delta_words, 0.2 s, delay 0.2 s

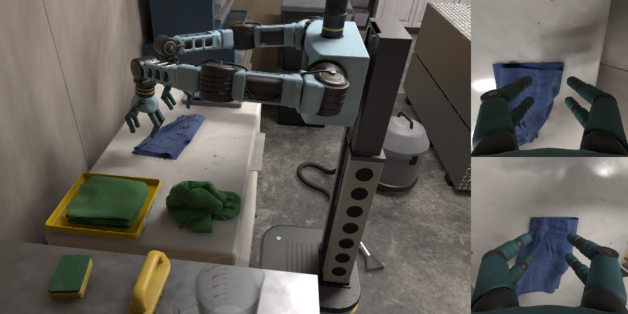R -198 672 1268, 16 99 -2, 97 -16 -17, 51, tips 19 -34 131, 19 34 131, -19 33 131, -19 -33 131. L -298 673 1087, -14 99 2, -97 -14 21, 50, tips 18 33 131, 19 -33 131, -19 -33 131, -19 33 131. Base. Camera 764, 1 59 81, 100 -1 0

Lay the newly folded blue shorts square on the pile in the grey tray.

R right 3 down 1 away 2 tipnear 1 ccw 7 tipleft 1 close 29t500517497i500475495m500475495r500525495 L right 13 up 20 near 15 tipnear 1 cw 6 tipleft 3 open 1t500500500i500499500m500500500r500500500 B500500500
